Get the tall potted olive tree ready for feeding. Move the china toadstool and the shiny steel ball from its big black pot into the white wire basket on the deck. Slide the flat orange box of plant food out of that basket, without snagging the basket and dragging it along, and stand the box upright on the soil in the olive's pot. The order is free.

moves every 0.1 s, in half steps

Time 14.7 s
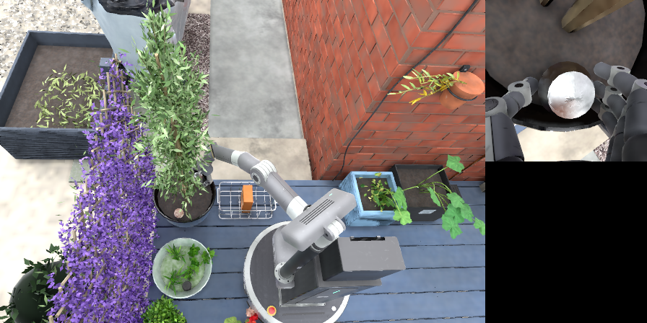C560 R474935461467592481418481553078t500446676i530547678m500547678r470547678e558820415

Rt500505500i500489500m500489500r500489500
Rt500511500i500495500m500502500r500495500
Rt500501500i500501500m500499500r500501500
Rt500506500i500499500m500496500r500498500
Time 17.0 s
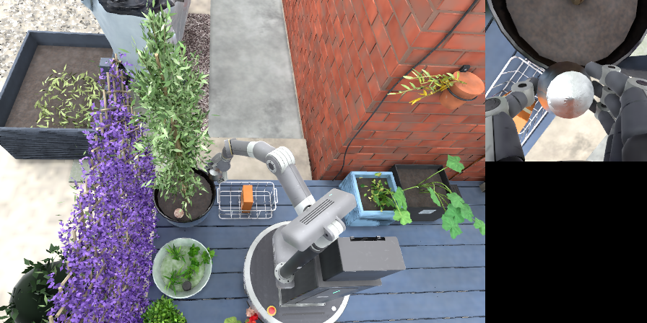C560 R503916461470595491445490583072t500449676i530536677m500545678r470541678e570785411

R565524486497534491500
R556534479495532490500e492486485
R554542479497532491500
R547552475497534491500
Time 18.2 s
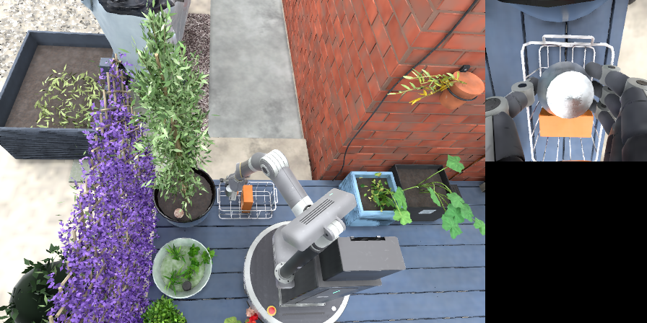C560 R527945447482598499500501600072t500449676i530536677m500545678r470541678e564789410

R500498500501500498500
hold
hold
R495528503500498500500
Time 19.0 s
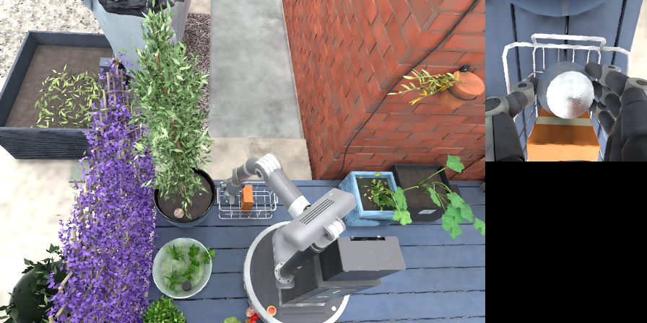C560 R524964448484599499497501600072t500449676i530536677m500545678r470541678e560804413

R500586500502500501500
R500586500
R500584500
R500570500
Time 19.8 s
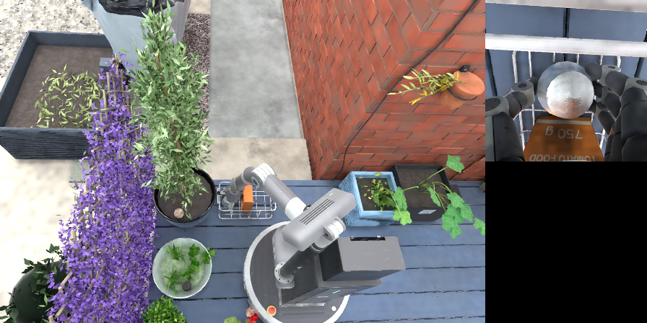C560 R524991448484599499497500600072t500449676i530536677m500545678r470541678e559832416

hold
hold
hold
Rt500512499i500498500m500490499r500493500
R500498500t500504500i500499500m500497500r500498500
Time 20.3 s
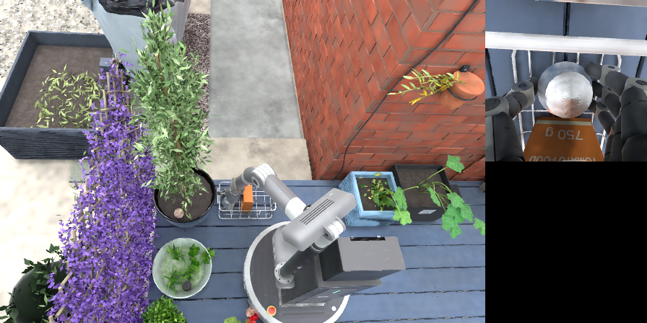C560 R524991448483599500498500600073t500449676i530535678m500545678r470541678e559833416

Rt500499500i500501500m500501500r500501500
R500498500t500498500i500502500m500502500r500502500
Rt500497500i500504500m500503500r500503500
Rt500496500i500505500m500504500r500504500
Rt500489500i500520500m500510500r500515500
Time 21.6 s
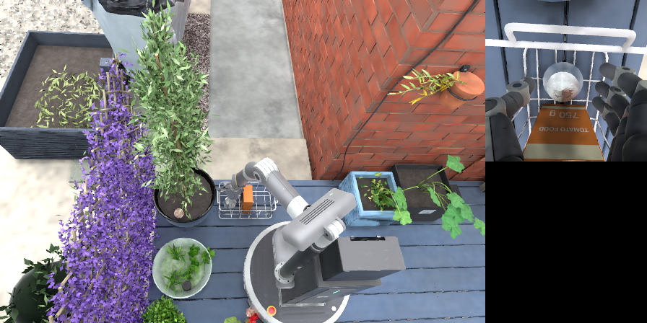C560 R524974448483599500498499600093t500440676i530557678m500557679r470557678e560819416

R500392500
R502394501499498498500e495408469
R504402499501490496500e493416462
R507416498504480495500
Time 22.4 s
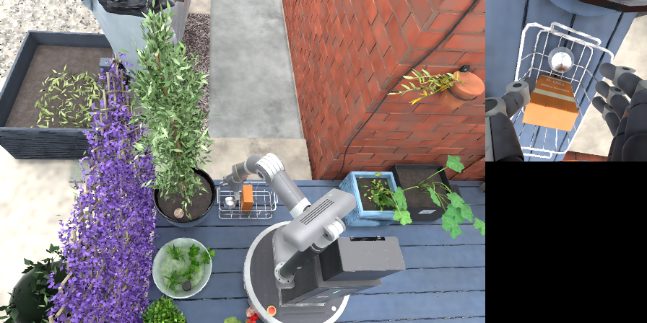C560 R528944448490599504467493594093t500441676i530557678m500557678r470557678e559789405

R515488498509464490500
R513490498509466490500
R516492496509466490500
R515494498509466490500
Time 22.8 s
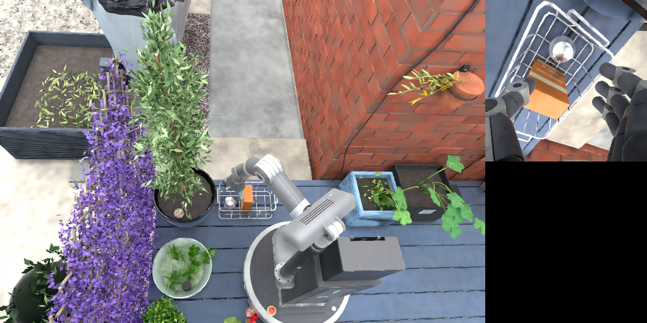C560 R532942447496599509442490581093t500441676i530557678m500557678r470557678e557786401

R518494497509466490500
R520494498509466490500
R520494498509466490500
R521496498509466490500
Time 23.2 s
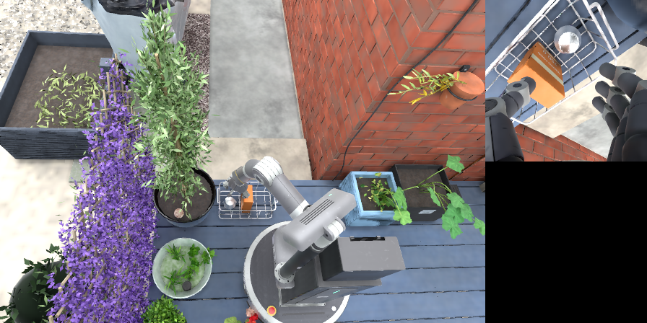C560 R536941447499599516422489562093t500441676i530557678m500557678r470557678e556784398

R524496497509466492500
R526496497509464492500
R528496498509466490500
R528496498509466490500
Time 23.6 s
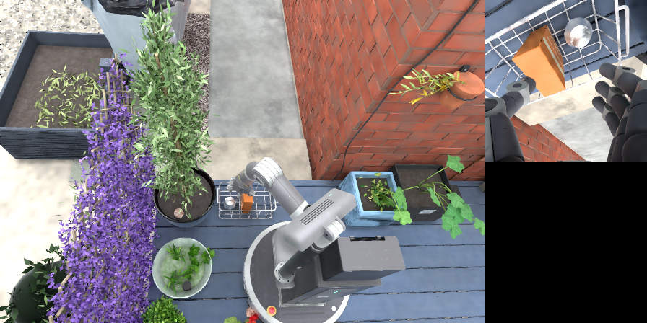C560 R542940447500597523408492537093t500441676i530557678m500557678r470557678e555781395

R530496498509466490500
R532498497511466491500
R535498496511466491500
R535498496509468492500
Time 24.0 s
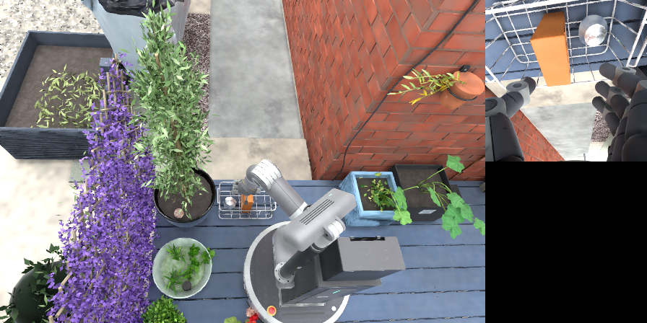C560 R549939446500595530401496511093t500441676i530557678m500557678r470557678e553780392

R530498498507472492500
R523500499506478493500
R513500500503488497500
R504500499
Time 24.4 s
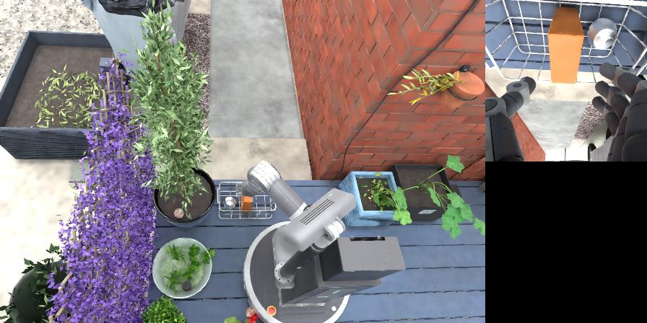C560 R553939446499594533400500497093t500441676i530557678m500557678r470557678e552780391

hold
hold
R501530502
R503562503500502500500
R505574504
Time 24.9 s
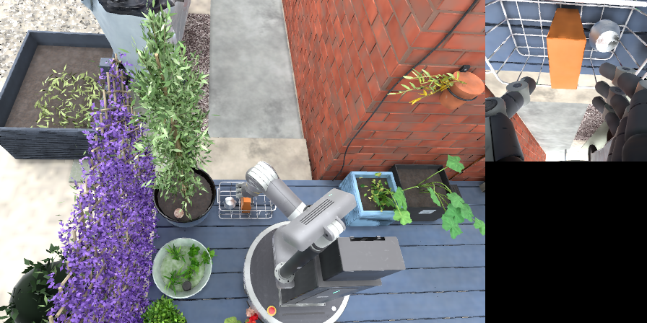C560 R554946446499594533400500498093t500441676i530557678m500557678r470557678e550787393

R503568505
R501568502
R499564502
R501556502
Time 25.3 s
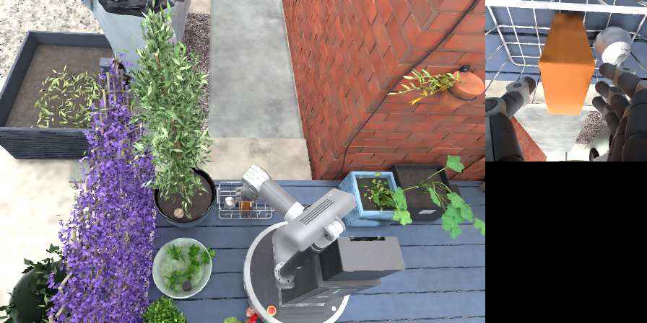C560 R554961447500594533400500498093t500441676i530557678m500557678r470557678e545801397

R501544502502500501500
R499524502
hold
hold
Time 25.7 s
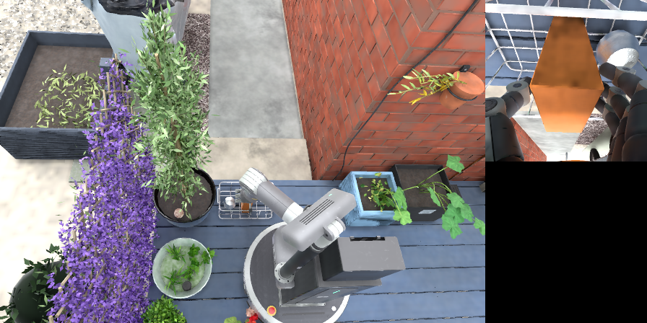C560 R554967448499594534400500498093t500441676i530557678m500557678r470557678e544808397

R500500500
Rt500504500i500495500m500497500r500496500
Rt500512500i500488500m500489500r500489500
Ri500488500r500489500
Rt500511500i500488500m500488500r500488500
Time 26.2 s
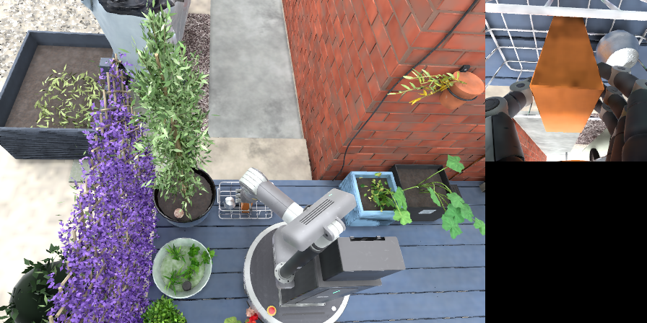C560 R554967448499594534400500498077t500448676i530548678m500549679r470549678e544808397

Rt500511500i500488501m500488500r500488500
Rt500511500i500488500m500488500r500488500
Rt500512500i500495500m500494500r500489500
Rt500505500i500499500m500494500r500499500
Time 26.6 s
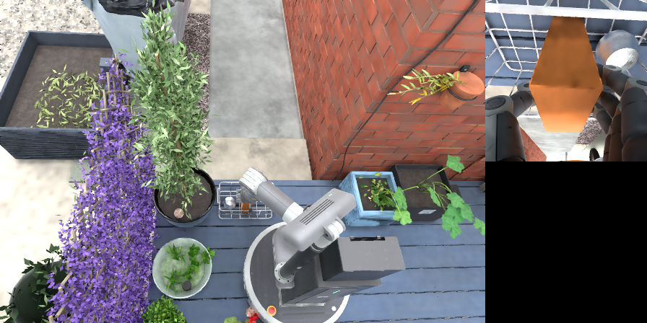C560 R554967448499594534400500498057t500458676i530538678m500538679r470538679e544808397

Rt500505499i500497499m500497499r500498499
Rt500513497i500491498m500492498r500493498
Rt500522494i500487497m500488497r500487497
Rt500524493i500486497m500487497r500487497
Rt500524493i500486497m500486497r500486497
Ri500486497
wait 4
R500496500
hold
hold
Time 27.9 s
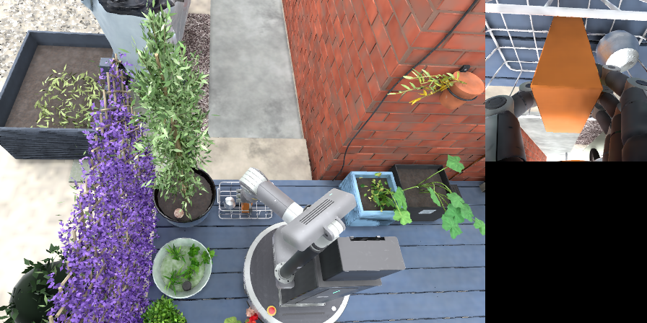C560 R554968448499594534400500498052t500461676i530536678m500536678r470536678e544808398

R500472500
R500444500
R498416501
R501396498
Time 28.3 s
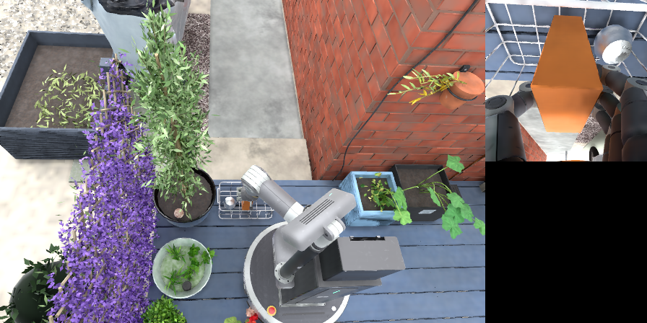C560 R554957448499594534400500498052t500461676i530536678m500536678r470536678e546798396

R500386500
R500388500
R500390500
R498388499
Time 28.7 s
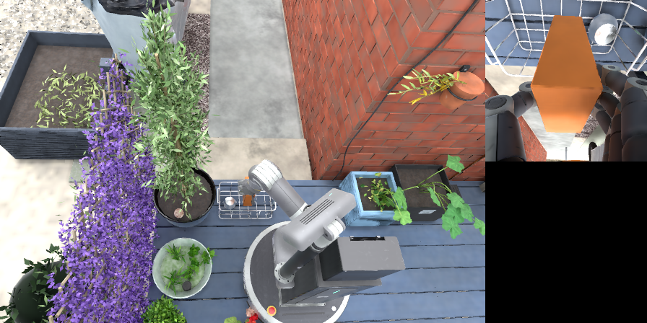C560 R554933448499594534400500498052t500461676i530536678m500536678r470536678e555775389

R492390500500496500500
R484392499500488500500
R471406498498478499500
R457422497500468500500
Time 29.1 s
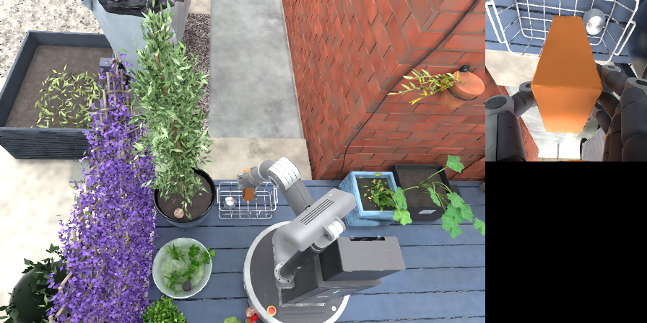C560 R550911447496594533401500489052t500461676i530536678m500536678r470536678e568757382

R451440496500464500500
R451454496500462500500
R452460498500462500500
R451460498500464500500
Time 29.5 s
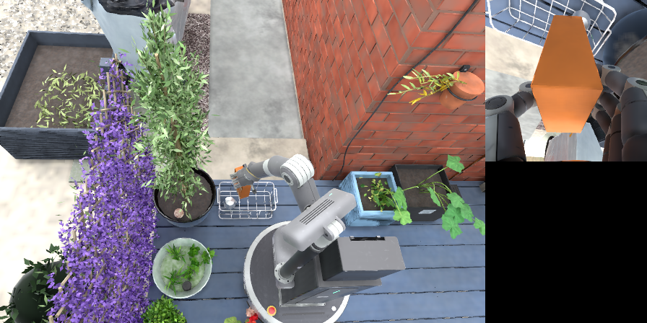C560 R539900446487594531408500461052t500461676i530536678m500536678r470536678e579751382

R451460496500464500500
R451464496499464502500
R451466496499464502500
R451470496499464502500e529500523
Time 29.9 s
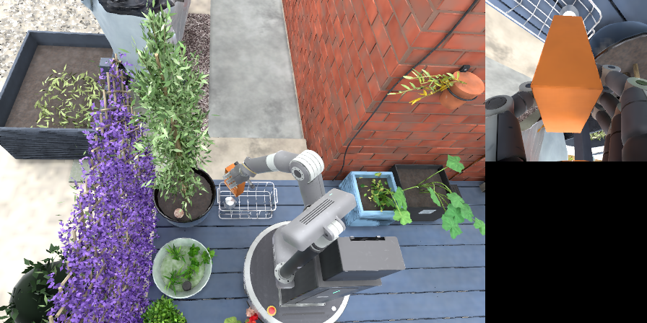C560 R528893445479594526423500437052t500461676i530536678m500536678r470536678e587749387

R453472496499462502500e525504526
R454476494500462500500e526510531
R456480495500464500500e524514532
R455484497499464502500
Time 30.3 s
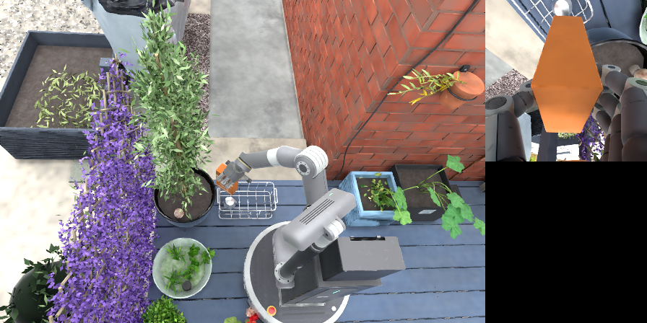C560 R517888444473594519444501417052t500461676i530536678m500536678r470536678e592751393

R455488497499464502500
R456492495499464502500
R456500495499464502500
R457504497499464502500
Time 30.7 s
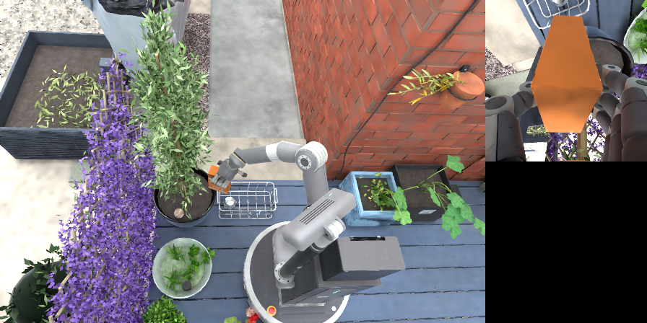C560 R507888443468594510470500405052t500461676i530536678m500536678r470536678e595757402

R451506496500464500500
R445508494502464501500
R433512492501464502500
R423514493499468502500
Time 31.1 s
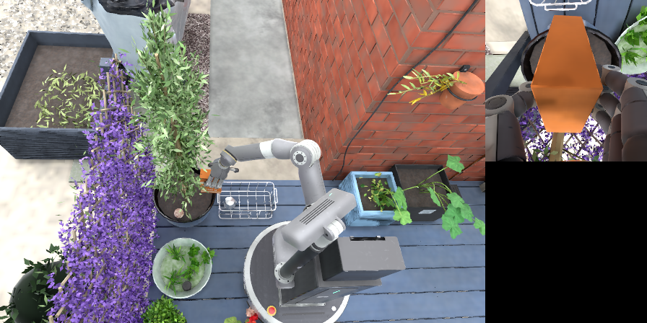C560 R495891442467594501498500400052t500461676i530536678m500536678r470536678e592768411

R425510494499480502500
R437506494499490502500
R466500496
R490496497502500501500
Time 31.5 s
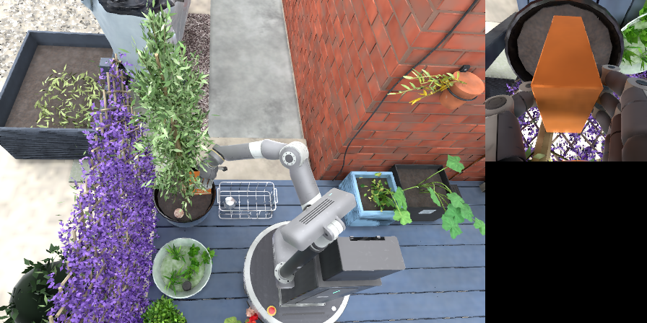C560 R481894440467594496509499400052t500461676i530536678m500536678r470536678e583776414

hold
R504494501
hold
hold
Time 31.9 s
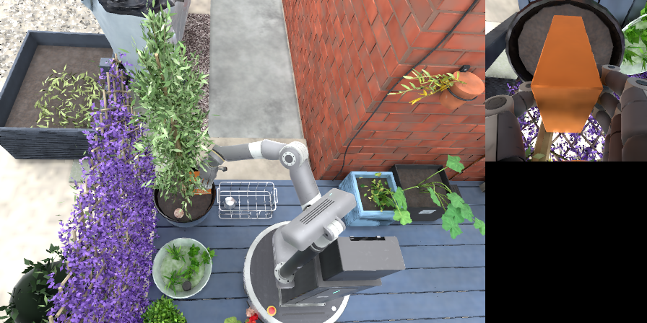C560 R481894440466594497508500400052t500461676i530536678m500536678r470536678e583776414

hold
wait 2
R500514500
R498532499
R498540499
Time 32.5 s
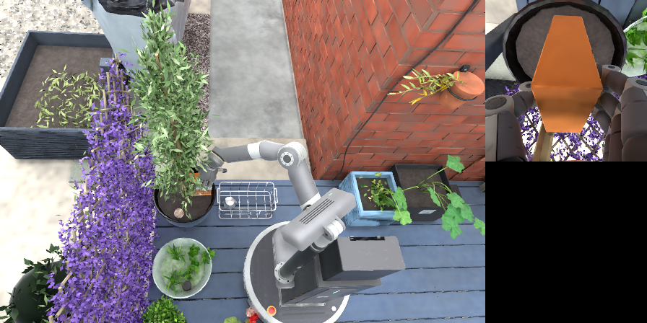C560 R481899440467594497508500400052t500461676i530536678m500536678r470536678e582778415

R498534499
R498532499
R500528500
R502526501
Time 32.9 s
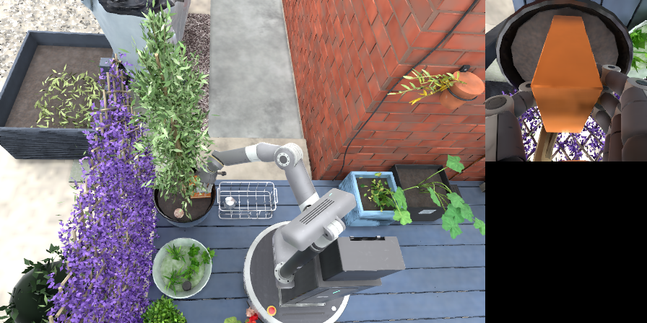C560 R481907440467594497508500400052t500461676i530536678m500536678r470536678e580783416

R502522501
R500510500
hold
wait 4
R501496498
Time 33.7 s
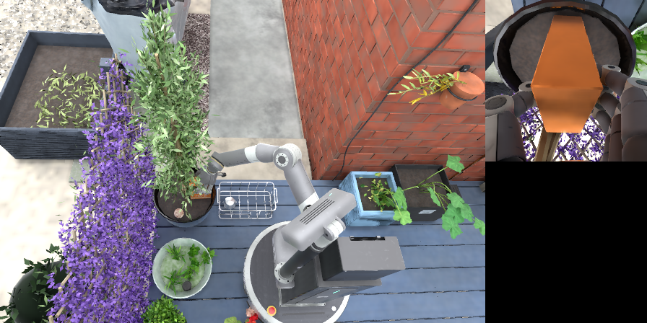C560 R481910440466594497508500400052t500461676i530536678m500536678r470536678e579785417

hold
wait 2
R498498499t500512498i500493499m500493499r500493499
R498496499t500500499i500499500m500499500r500499500
Rt500498500i500502500m500502500r500502500
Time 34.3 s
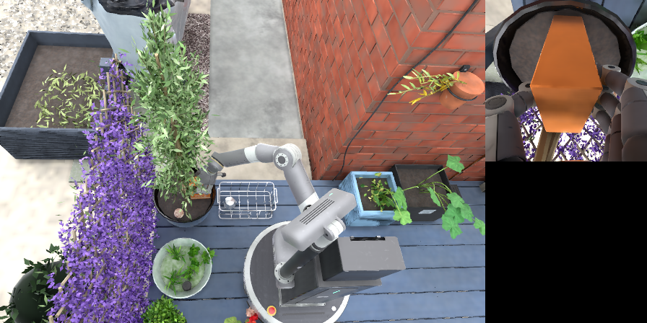C560 R480910440466594497508500400054t500459676i530536678m500536678r470537678e578785417

Rt500498500i500503500m500503500r500503500
Rt500498500i500504500m500504500r500504500
Rt500494500i500508500m500508500r500508500
Rt500487500i500513500m500513500r500512500
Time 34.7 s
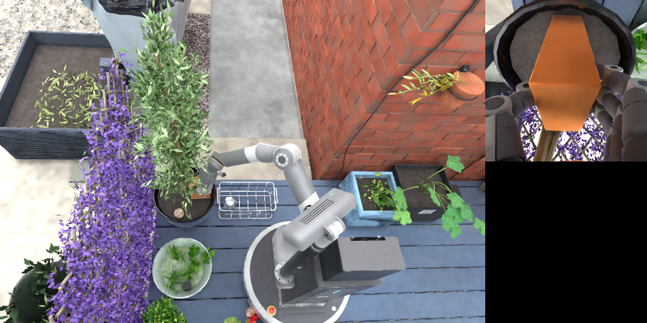C560 R480910440466594497508500400062t500455676i530541678m500541678r470541678e579785417

Rt500487500
Rt500493500r500507500
Rt500498500
R504494501t500501500
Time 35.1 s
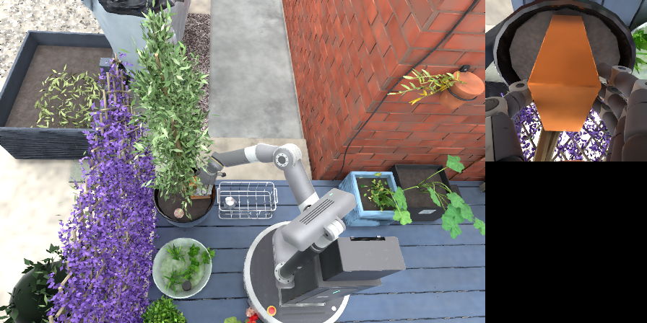C560 R480910440466594497508500400083t500445676i530551678m500551678r470551678e579785417

R513468500
R525436499
R537416494496504501500
R547418483494510500500
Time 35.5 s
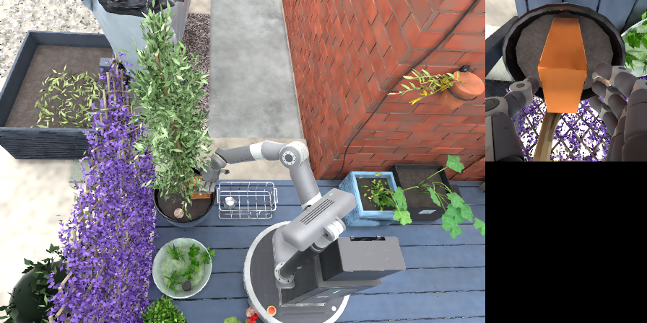C560 R486898440466594497507499400083t500446676i530551678m500552678r470551678e586776415

R557436463489520501500
R562458446482526503500
R566474440480530502500
R560482439480532502500e545452468
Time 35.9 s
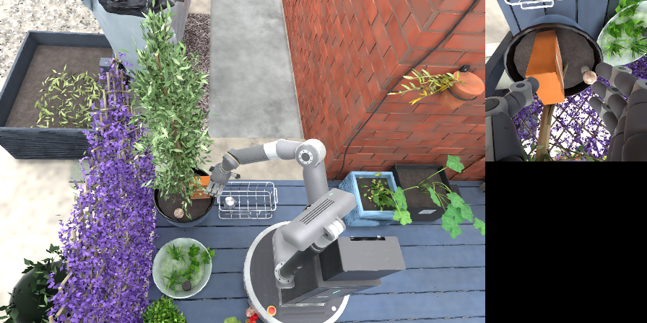C560 R499887429463593494488489401082t500446676i530551678m500552678r470551678e599762408

R540490445480532502500e531468474
R518502453480530502500e517486486
R497512461480530502500e499498498
R481520467480530502500e484508506
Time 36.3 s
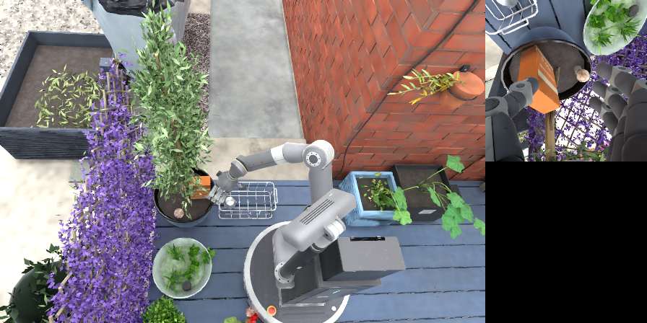C560 R504887418459591490465475410082t500446676i530551678m500552678r470551678e602757404

R465528471480532504500e471518512
R453532475482532505500
R445536481482530503500
R438540483482530503500
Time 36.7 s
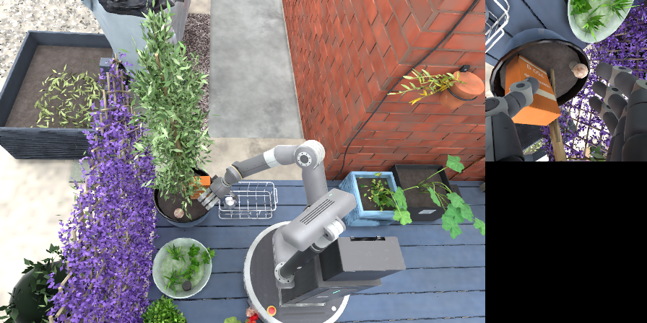C560 R494894413454588488445461426082t500446676i530551678m500552678r470551678e594763407

R429544485482532503500
R423544485482532503500
R418548488484530506500
R417548492484530506500
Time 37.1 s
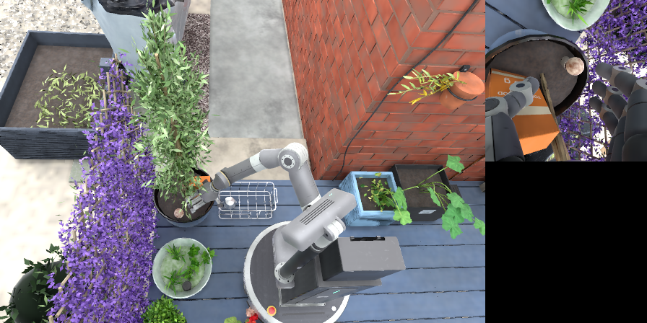C560 R477904409449585487431451447082t500446676i530551678m500552678r470551678e579773409

R428544495486526504500
R443532495491520503500
R470516497
R490504499
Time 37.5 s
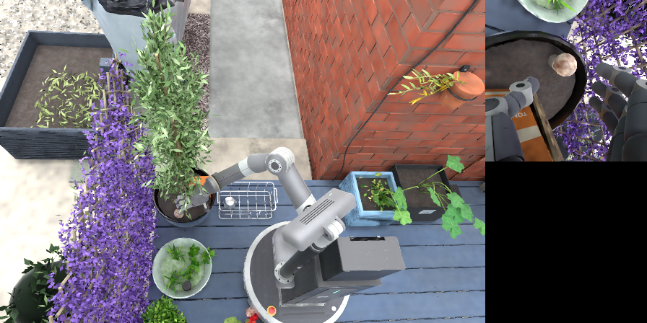C560 R464912408446583488425446463082t500446676i530551678m500552678r470551678e569782409

hold
hold
hold
hold
R489522495
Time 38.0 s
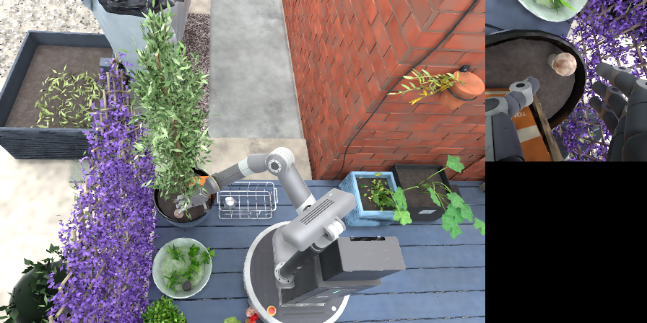C560 R464911408446583488425446462082t500446676i530551678m500552678r470551678e569782409

R476544489502500499500
R471556487
R470550489
R471550493
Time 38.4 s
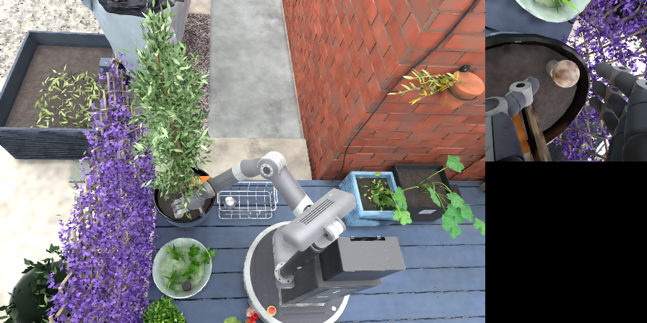C560 R458923406446584489424447462082t500446676i530551678m500552678r470551678e561791408

R471546493
R475540494
R481530494
R490516497
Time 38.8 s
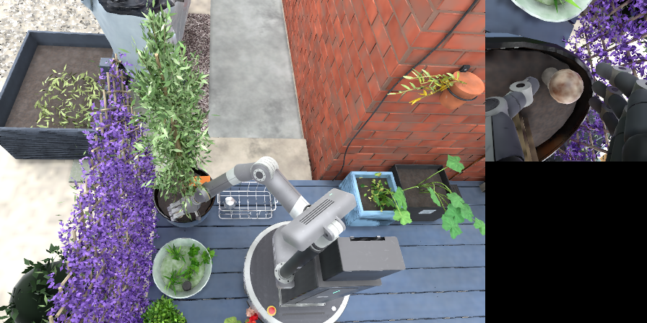C560 R452932405446584489425447462082t500446676i530551678m500552678r470551678e555800407

hold
hold
hold
Rt500504500i500496500m500496500r500496500
Rt500512500i500488500m500488500r500488500
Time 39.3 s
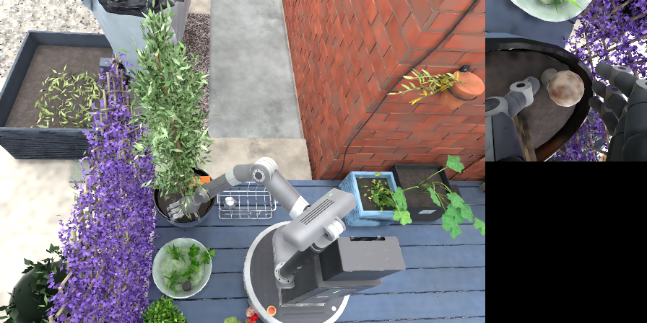C560 R452932404446584489425447462080t500447676i530550678m500550678r470550678e555800407

Rt500512500i500488500
Rt500512500i500488500m500488500r500488500
Rt500512500i500488500m500488500r500488500
Rt500512500i500488500m500488500r500488500
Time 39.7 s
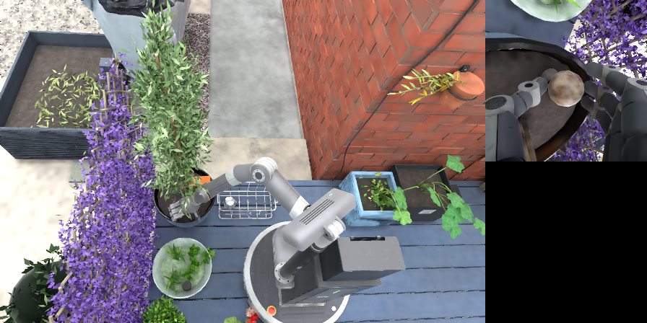C560 R452932404446584489425447462052t500461676i530535678m500536679r470535678e555800407

Rt500512500i500489500m500493500r500489500
Rt500502499i500501500m500498499r500501500
Rt500505498i500502499m500495498r500502499
Rt500509497i500501499m500491498r500501499
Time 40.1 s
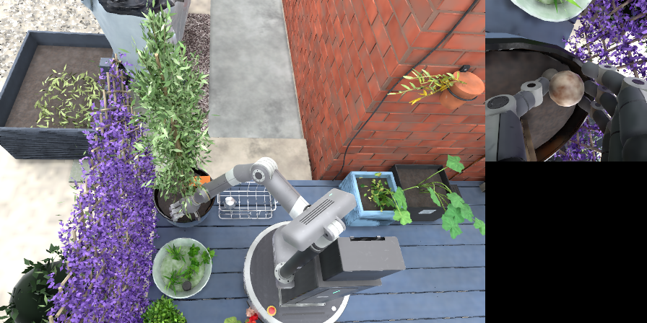C560 R452932404446584489425447462050t500463676i530531678m500536679r470531678e555800407

Rt500510497i500498499m500491498r500498499
Rt500512497i500495499m500489498r500495499
hold
Rm500488498
Ri500498500m500487498r500498500
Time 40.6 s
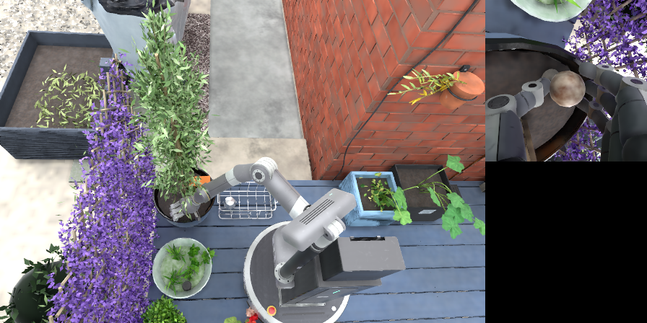C560 R452932404446584489425447462048t500465675i530527677m500537679r470527677e555800407

R502494501
R510470503
R517444505t500511498i500499500m500486497r500498500
R529428507
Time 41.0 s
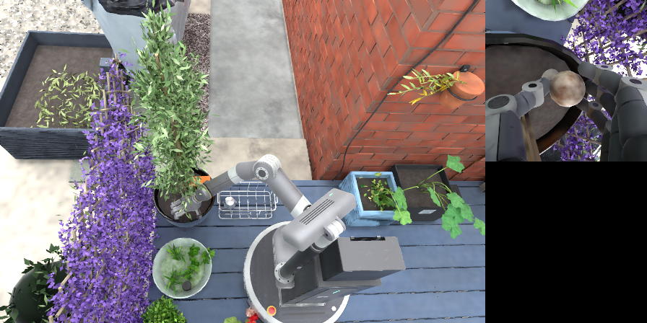C560 R455924405446583490425446462048t500466676i530525677m500537679r470526677e558795407

R545428509
R567442514500498500500
R588466518
R600482522
